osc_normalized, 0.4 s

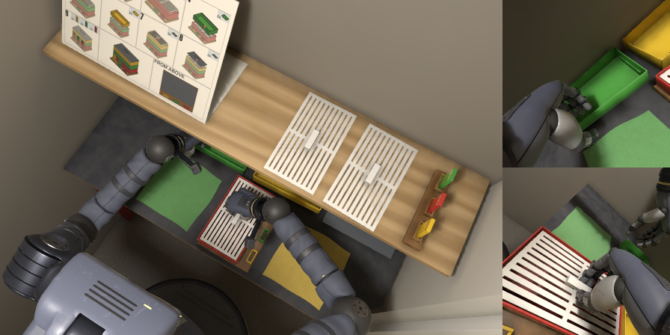R 448 9 796, 0 1 -100, 1 100 1, 9, tips 15 34 124, 20 58 126, 4 58 125, -12 52 122, -28 53 110. L 545 218 832, 0 0 -100, -100 9 0, 34, tips 15 -22 124, 21 -72 125, 4 -72 125, -13 -72 122, -28 -74 110. Base. Camera 160 -166 2115, 31 16 -94, 51 -86 3

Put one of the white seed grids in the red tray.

[-0.002, 0.001, -0.027, 0.000, 0.000, 0.000, 1.00, 0.000, 0.000, 0.000, 0.000, 0.000, 0.000, 0.000, 0.000, 0.000, 0.000, 0.000, 0.000, 0.000, 0.000, 0.000, 0.000, 0.000, 0.000, 0.000, 0.000, 0.000, 0.28, 0.000, 0.000, 0.000, 0.000, 0.000, 0.000, 0.000, 0.000, 0.000, 0.000, 0.000, 0.000, 0.000, 0.000, 0.000, 0.000, 0.000, 0.000]
